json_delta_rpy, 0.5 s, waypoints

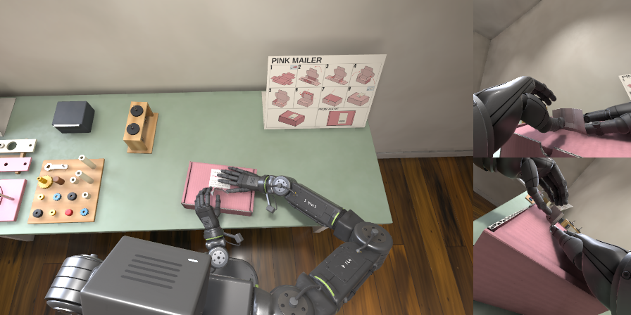R 432 -66 36, 7 35 -93, 15 92 36, 29, tips 51 84 64, 22 121 81, 4 130 84, -15 122 81, -34 103 72. L 374 12 118, 95 1 -33, -26 -59 -77, 34, tips 13 -16 104, 17 -63 105, 4 -63 105, -10 -63 102, -23 -65 92. Base. Camera 130 -102 1042, 39 6 -92, 14 -99 0

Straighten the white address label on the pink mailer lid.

{"right": {"position": {"x": 0.0, "y": -1.7, "z": -10.2}, "rotation": {"roll": -2.8, "pitch": 1.1, "yaw": -0.1}, "grip": 0.14, "thumb": {"thumb_x": -4.0, "thumb_y": 3.0, "thumb_z": -1.0}, "index": {"index_x": -0.3, "index_y": -6.8, "index_z": 6.8}, "middle": {"middle_x": -0.9, "middle_y": -12.2, "middle_z": 12.2}, "ring": {"ring_x": 1.0, "ring_y": -7.0, "ring_z": 7.0}, "little": {"little_x": 0.2, "little_y": -0.6, "little_z": 0.0}}, "left": {"position": {"x": 2.5, "y": 6.1, "z": 3.1}, "rotation": {"roll": 0.0, "pitch": 0.1, "yaw": 0.0}, "thumb": {"thumb_x": -0.3, "thumb_y": -0.1, "thumb_z": 0.1}, "index": {"index_x": 0.0, "index_y": 0.1, "index_z": 0.0}, "middle": {"middle_x": 0.1, "middle_y": 0.5, "middle_z": -0.1}, "ring": {"ring_x": 0.1, "ring_y": 0.5, "ring_z": 0.1}, "little": {"little_x": 0.0, "little_y": 0.0, "little_z": -0.6}}, "base": {"forward": -0.2, "left": 0.0, "turn_left": 0.0}}
